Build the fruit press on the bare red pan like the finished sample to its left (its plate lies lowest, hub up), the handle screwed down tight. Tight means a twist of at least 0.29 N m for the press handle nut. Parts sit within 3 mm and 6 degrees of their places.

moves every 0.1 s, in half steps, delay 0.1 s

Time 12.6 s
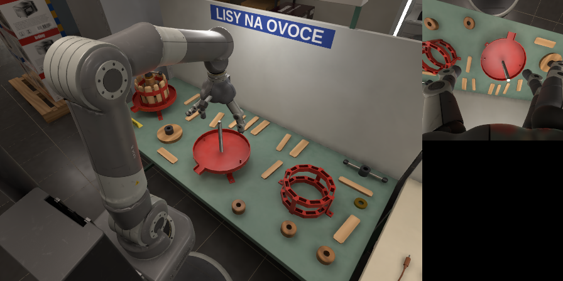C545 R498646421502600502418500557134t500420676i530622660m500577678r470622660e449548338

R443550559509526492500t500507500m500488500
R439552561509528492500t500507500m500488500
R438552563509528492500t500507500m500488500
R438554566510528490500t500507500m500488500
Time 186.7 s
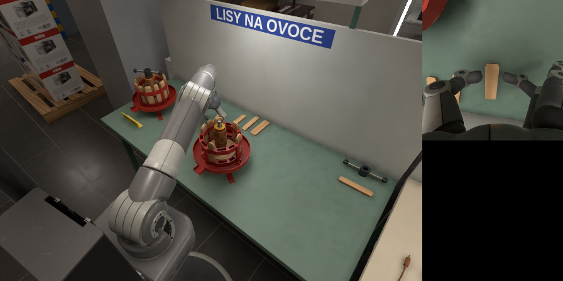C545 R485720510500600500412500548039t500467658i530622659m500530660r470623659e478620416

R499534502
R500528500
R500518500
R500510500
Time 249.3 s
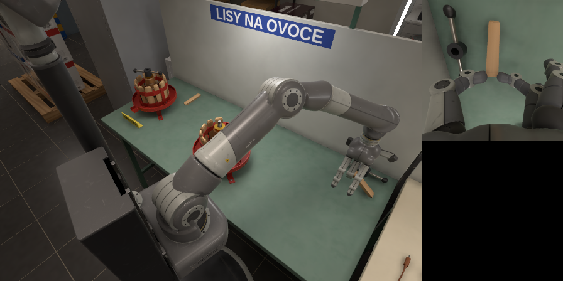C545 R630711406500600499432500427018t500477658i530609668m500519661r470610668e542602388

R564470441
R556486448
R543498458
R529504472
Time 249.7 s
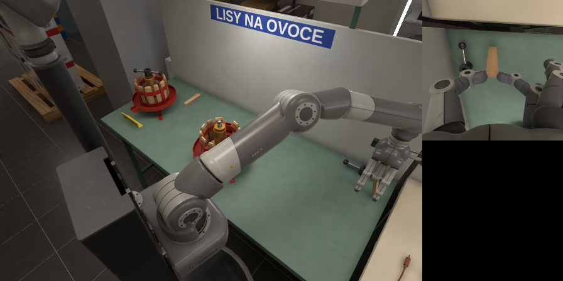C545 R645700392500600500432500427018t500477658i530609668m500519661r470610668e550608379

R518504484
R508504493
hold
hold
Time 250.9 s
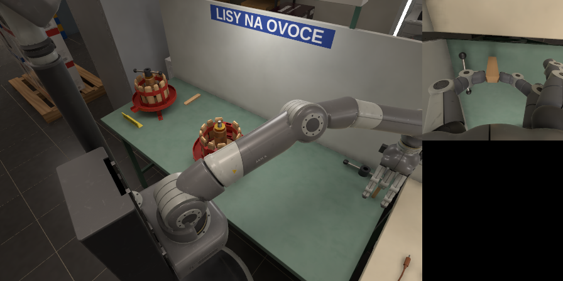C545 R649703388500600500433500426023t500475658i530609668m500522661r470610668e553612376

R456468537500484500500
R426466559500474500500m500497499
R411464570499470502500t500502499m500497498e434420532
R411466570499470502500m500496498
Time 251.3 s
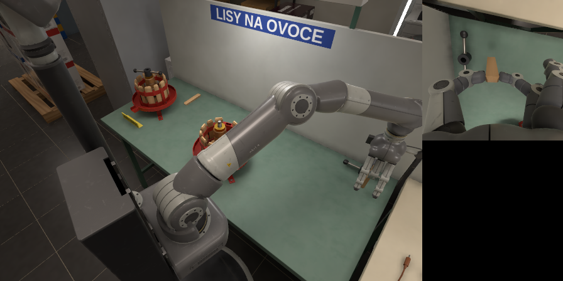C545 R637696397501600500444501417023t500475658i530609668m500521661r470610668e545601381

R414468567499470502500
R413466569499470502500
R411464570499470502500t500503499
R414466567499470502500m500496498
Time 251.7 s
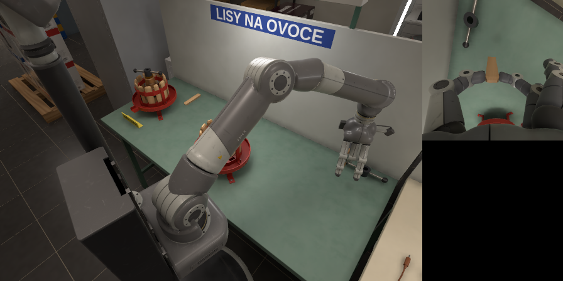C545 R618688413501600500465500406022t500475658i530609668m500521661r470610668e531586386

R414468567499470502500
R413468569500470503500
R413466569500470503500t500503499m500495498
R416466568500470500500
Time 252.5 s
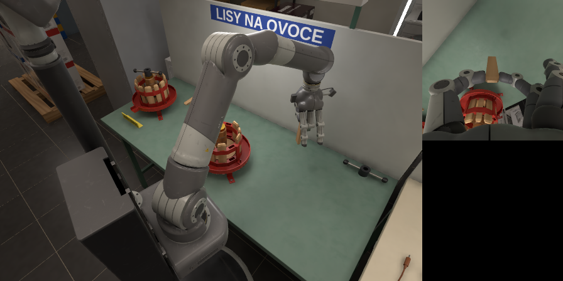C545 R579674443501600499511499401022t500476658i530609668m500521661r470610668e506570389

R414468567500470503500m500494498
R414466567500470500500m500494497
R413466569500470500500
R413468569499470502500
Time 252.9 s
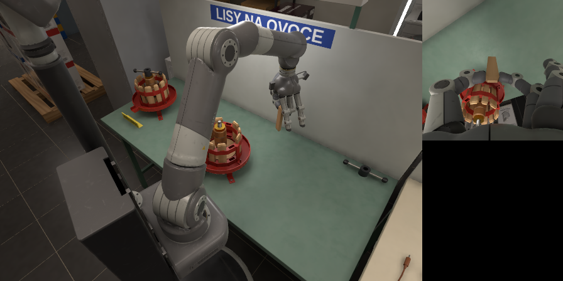C545 R563667457501600500531499405022t500476658i530609668m500521661r470610668e497566390

R416468568499470502500m500493497
R414468570502470501500
R413466569502470501500
R414468564500470500500t500504498
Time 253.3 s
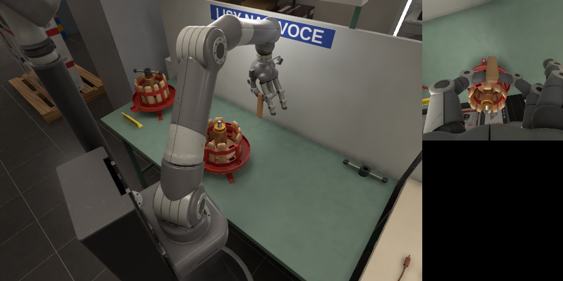C545 R541659474500600500555499416021t500476658i530609668m500521661r470610668e491566392

R417472554500470500500
R419476538500470503500
R425484505500470503500m500492496
R434496471500470500500
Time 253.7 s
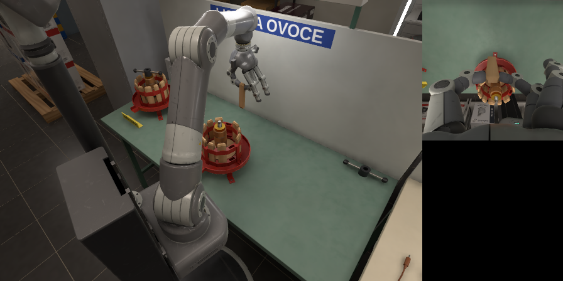C545 R523653484500600499573499431021t500476658i530609668m500521661r470610668e485567395

R441504439500470500500
R448510421502472501500
R462514429502480501500
R476514450499486502500m500492496
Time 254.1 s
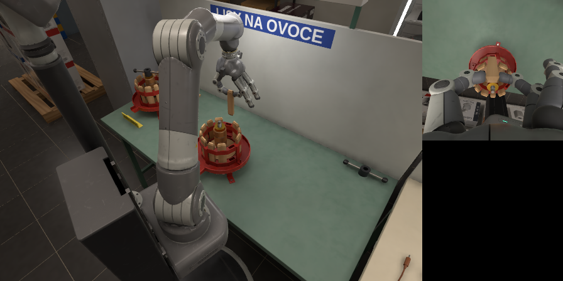C545 R510655471501600500586500449021t500476658i530609668m500521661r470610668e480558383

R486516476497492500500
R495516493m500491496
R498510499
R501506498
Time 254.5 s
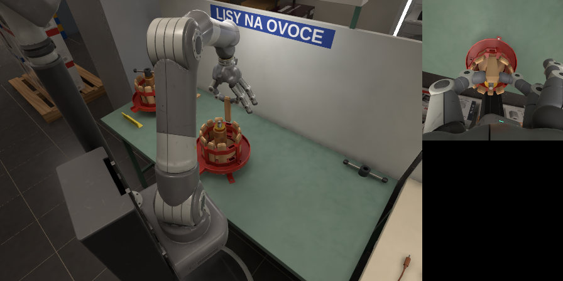C545 R507658466501600500588499453021t500476658i530609668m500520660r470610668e478556377

hold
hold
R500500500t500504498
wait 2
R500504500m500491496
R502508501
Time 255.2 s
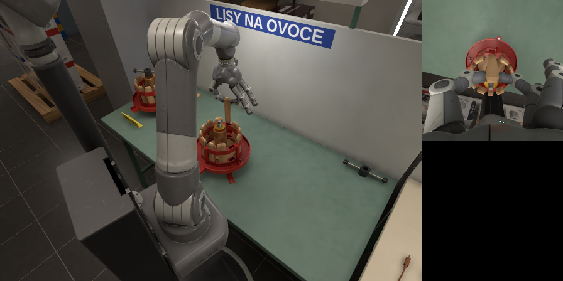C545 R507659466500600500588499453021t500476658i530609668m500520660r470610668e478556378

R502512501
R500514500
R501518498
R501520498
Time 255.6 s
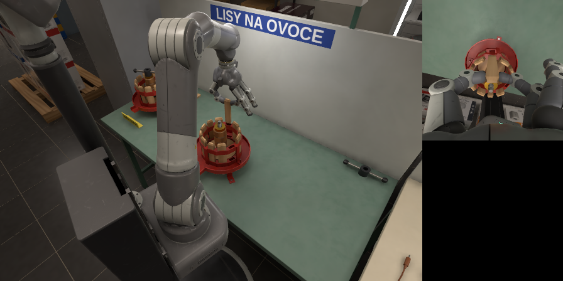C545 R507661466500600499588499453021t500476658i530609668m500520660r470610668e479556379

R500516500m500491496
R500510500
R500504500
R500502500t500505497
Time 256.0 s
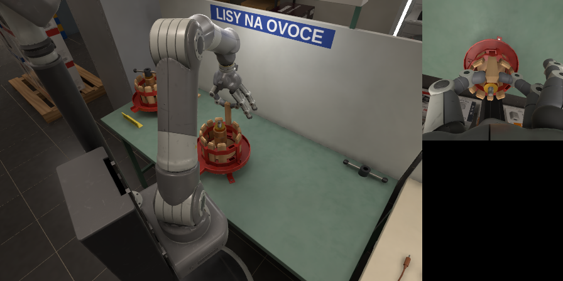C545 R508665466500600499588499453021t500476658i530609668m500520660r470610668e479557380

R500500500
hold
R500500500
R500508500
R500518500t500505498m500490496
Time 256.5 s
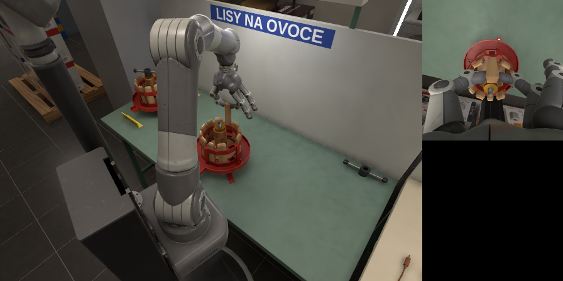C545 R508665466501600500588499453021t500476658i530609668m500520660r470610668e479557380

R500532500
R501544498
R501550498
R500550500
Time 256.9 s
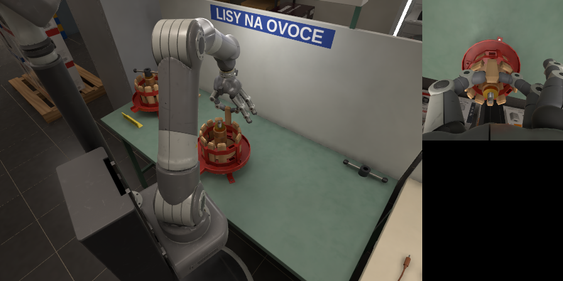C545 R508672466500600499588499453021t500476658i530609668m500520660r470610668e480558383

R498540499
R500526500
hold
hold
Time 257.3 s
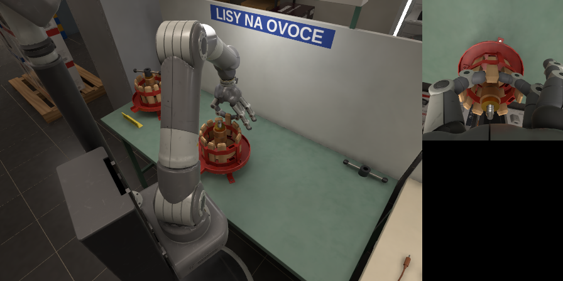C545 R508681466501600499588499453021t500476658i530609668m500520660r470610668e481560386

R498500499
Rt500505499
R500500500
Rt500500499i500503498m500497497r500503498
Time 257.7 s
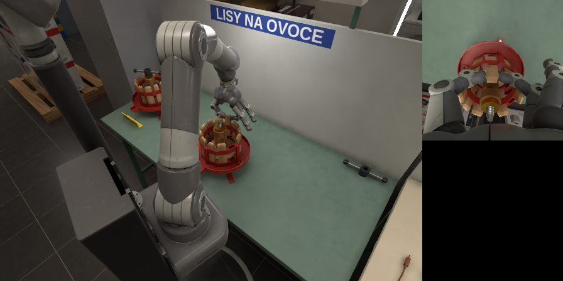C545 R507681466501600500588499453021t500476658i530609668m500520660r470610668e480560387

Rt500500499i500509494r500509494
Rt500499498i500511493m500499496r500511492
Ri500510493m500499497r500510492
Rt500500499i500507494m500500498r500506494
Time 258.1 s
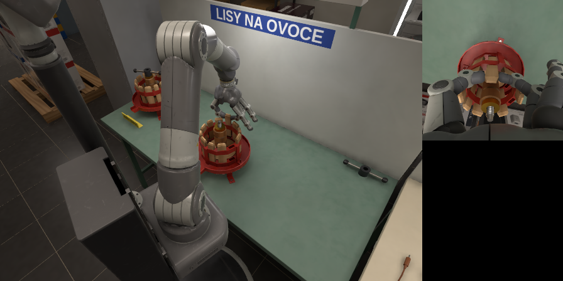C545 R508681466500600500588499453022t500474658i530614665m500520659r470615665e481560387

Rt500499499m500501499r500504496
Rt500499500i500505496m500502500r500503498
Ri500505496
Rt500499501m500502502
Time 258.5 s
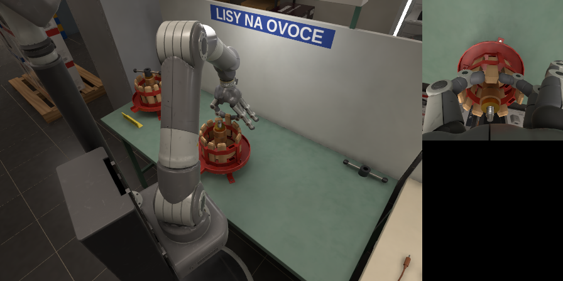C545 R508681466500600500588499453025t500473657i530620661m500522658r470624657e481560387

Rt500500501m500503502
hold
hold
hold
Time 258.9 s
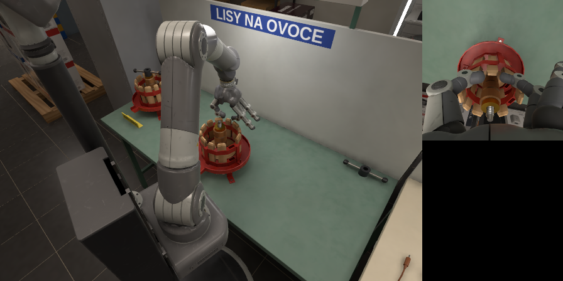C545 R508681466500600500588499453028t500473658i530624657m500524659r470625657e481560387

hold
hold
hold
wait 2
R500484500
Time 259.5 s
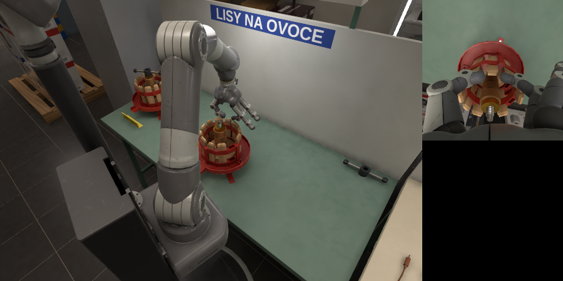C545 R508681466500600500588499453029t500473658i530625657m500525659r470624657e481560387

R500470500
R501464498
R501468498
R500482500
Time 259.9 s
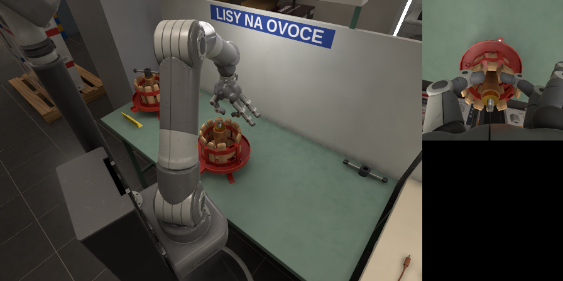C545 R508675466501600500588499453029t500473658i530625657m500525659r470624657e480559384

R500494500
hold
R500500500
Rm500501501
Rt500492508m500508508
Rt500475518m500528518
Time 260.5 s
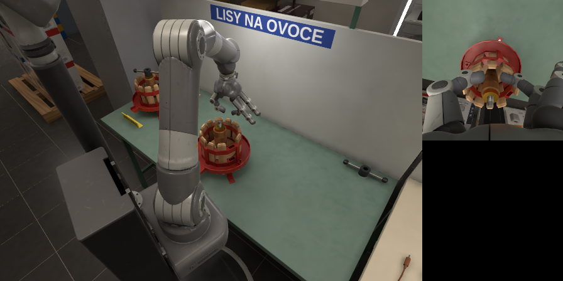C545 R508674466501600500588499453029t500473658i530625657m500525660r470624657e480559383

Rt500452520m500550519
Rt500447512m500555510
hold
Rt500480498m500518497
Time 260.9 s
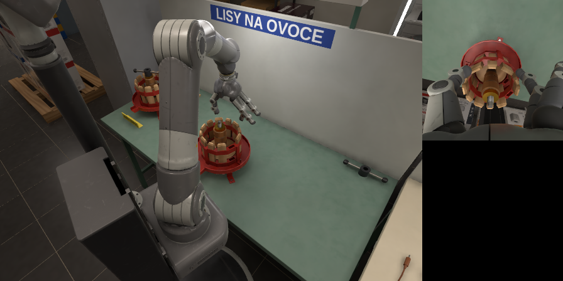C545 R508674466501600500588499453118t500432679i530625657m500573681r470624657e480559383

Rt500489497
hold
R503500500500498500500t500500498m500496499
R515496491500490500500t500510499m500488500
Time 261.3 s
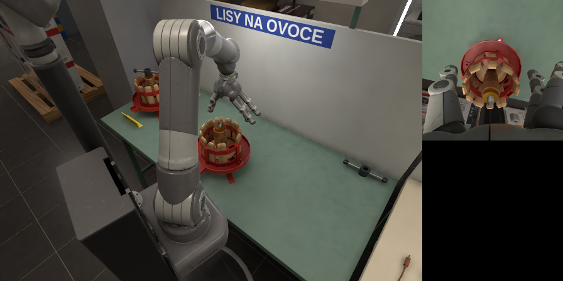C545 R508674466500600500588499453152t500409677i530625657m500590678r470624657e480559383

R530490481499482502500
R557482466500468503500t500510499m500489499
R582476455500454503500t500508499m500489499
R595472447498446503500t500508500m500489500
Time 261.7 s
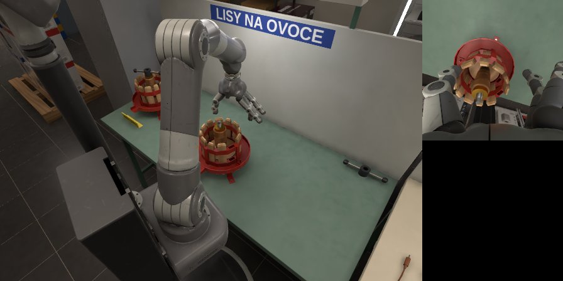C545 R515672462500600499594500467134t500419676i530625657m500577678r470624657e482558381

R597472444496442502500t500507500m500488500
R600472444496442502500t500507500m500487500
R600472444496442502500t500507500m500488500
R599476446494442501500t500508500m500488500
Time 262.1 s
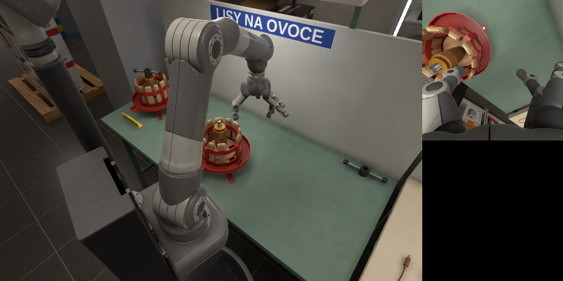C545 R536666450498600497600502509111t500428676i530625657m500562678r470624657e489556375

R599482448494442501500t500508500m500488500
R600496454496440499500t500509500m500488500
R601510460496440499500t500509500m500488500
R601526465496442499500t500510500m500495500
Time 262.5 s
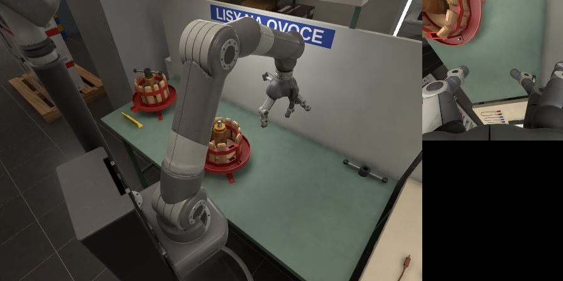C545 R558662438500600494585503552088t500436676i530625657m500548678r470624657e497558373

R602538471497442498500t500510500m500495500
R602548474497442498500t500510500
R603550476497442495500t500511500
R603552476497442495500t500511500
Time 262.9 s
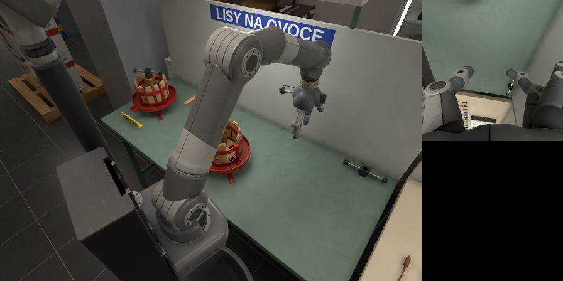C545 R581670431503600492554505584070t500447676i530625657m500541678r470624657e510564376

R601550475498442496500t500504499i500499501m500491498r500499501
R603550476498442496500t500502500i500500499m500499500r500500499
R603552476499442494500t500504499i500499500m500495499r500499500
R601552478499442494500t500503500i500501499m500504501r500501499
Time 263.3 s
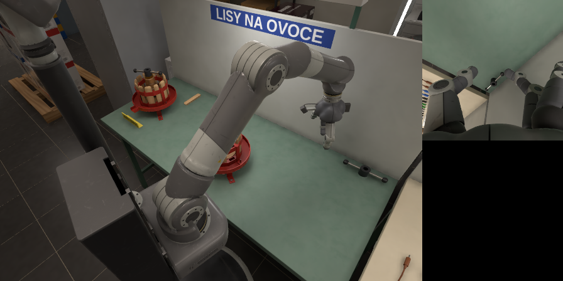C545 R604681426509599492512507599057t500455676i530624658m500535677r470624658e525574377

R603550476499442494500r500503497
R604552475502440494500r500503497
R604552475502440494500r500505496
R604550475502442494500r500503497
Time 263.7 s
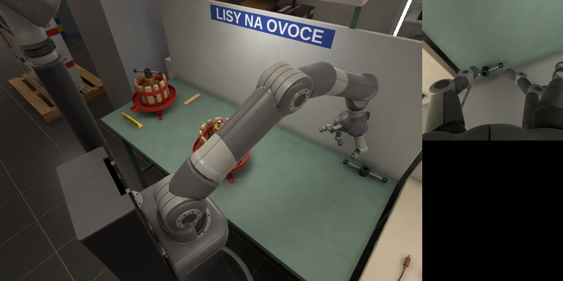C545 R627693420514599497467508594057t500458676i530625656m500539678r470621661e540587373

R601550478502442494500
R599550478502444494500r500504496
R592546481502448494500r500503497
R568534485502462494500
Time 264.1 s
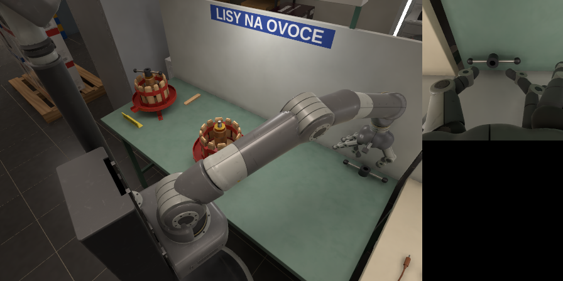C545 R649704415516599504430509571058t500458676i530625657m500539678r470620661e554607368

R543520491504476495500
R520506498r500503497
R504502501501498498500
Rr500503497
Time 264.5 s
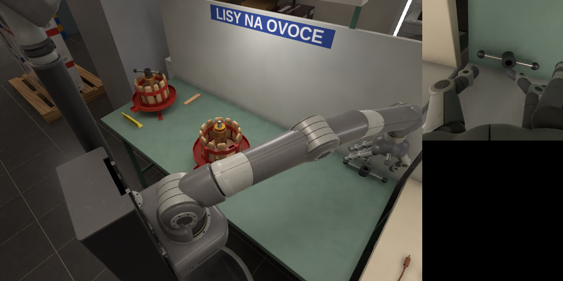C545 R660709412517598509417509556058t500458676i530625657m500539678r470619662e560621366

Rr500507494
Rr500507494
Rr500508493
Rr500503497
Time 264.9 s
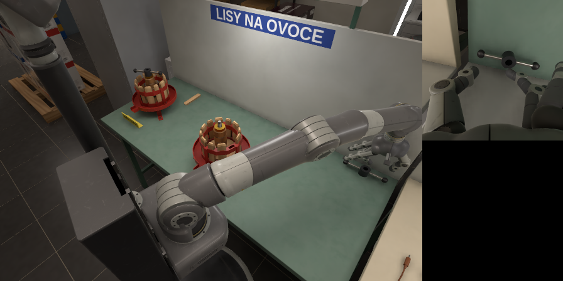C545 R660709412518598509417510556058t500458676i530625657m500539678r470622660e560620366

R500498503
hold
hold
hold
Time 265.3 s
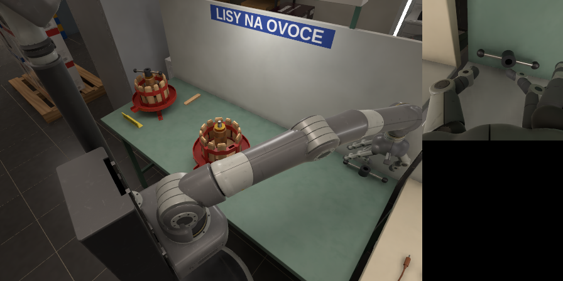C545 R660709413518598509417510556058t500458676i530625657m500539678r470625657e560620366

R501512498
R501526498498500499500
R500534500
R499534502
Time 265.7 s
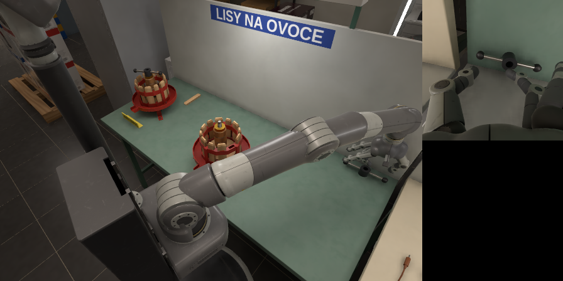C545 R660713412518598509417510556058t500458676i530625657m500539678r470625657e560622366

R500528500
R501518498
R500508500
hold
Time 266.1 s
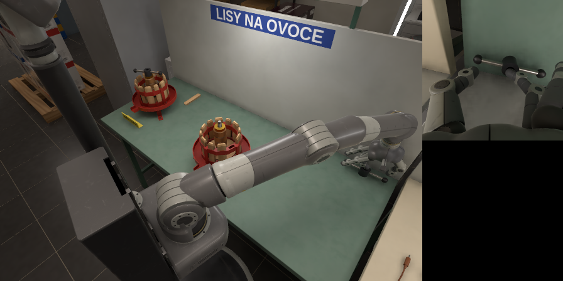C545 R660718412518598509417510555058t500458676i530625657m500539678r470625657e560625367

hold
hold
R493500499
R484498500
R470498502
